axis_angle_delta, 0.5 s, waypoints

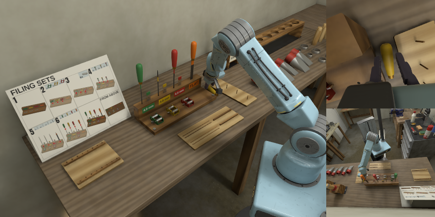R 502 -365 35, 21 -28 -94, -57 -82 12, 32. Camera 261 765 819, 31 -71 -63, -92 -39 -1

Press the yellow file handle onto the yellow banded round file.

position: 0.2 -0.4 -1.4; rotation: -0.48 0.88 0.01 0.6; gripper: 0.0
